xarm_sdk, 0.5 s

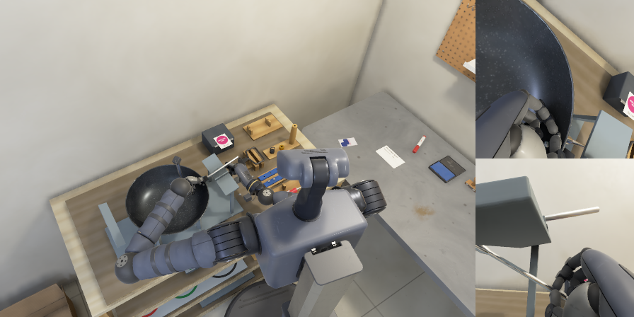R 542 91 110, 57 67 -48, 71 -11 69, 0, tips 18 41 106, 19 55 107, 7 45 63, -11 43 56, -22 42 51. L 492 204 179, 31 -80 -51, -49 -59 64, 0, tips 17 -35 106, 19 -52 106, 7 -45 63, -10 -42 56, -22 -42 51. Base. Camera -417 386 1478, 58 -22 -78, -33 -94 2
right.set_servo_cartesian([542.5, 90.6, 109.9, 124.5, -32.6, 119.4])
right.set_gripper_position(0)
right.move_thumb(17.9, 40.7, 105.6)
right.move_index(18.7, 55.4, 107.4)
right.move_middle(6.9, 44.9, 62.9)
right.move_ring(-10.5, 43.1, 56.3)
right.move_little(-22.1, 42.0, 51.2)
left.set_servo_cartesian([491.9, 204.5, 178.5, 128.4, -35.2, -3.3])
left.set_gripper_position(0)
left.move_thumb(17.4, -35.2, 106.3)
left.move_index(19.5, -52.3, 106.1)
left.move_middle(6.7, -44.7, 63.0)
left.move_ring(-9.7, -42.4, 56.1)
left.move_little(-21.9, -41.6, 50.8)
base.move(0.0, 0.0, 0.0)

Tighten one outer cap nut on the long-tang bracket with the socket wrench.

right.set_servo_cartesian([538.6, 91.5, 108.1, 150.8, -36.6, 116.8])
right.move_thumb(21.9, 64.5, 87.7)
right.move_index(28.0, 24.9, 75.3)
right.move_ring(-9.9, 42.5, 55.8)
right.move_little(-21.7, 42.1, 51.2)
left.set_servo_cartesian([492.3, 202.6, 177.5, 128.4, -35.1, -3.4])
left.move_thumb(18.7, -44.2, 102.5)
left.move_index(20.6, -46.9, 104.1)
left.move_middle(6.7, -44.2, 63.4)
left.move_ring(-10.3, -43.0, 56.0)
left.move_little(-21.5, -41.4, 51.1)
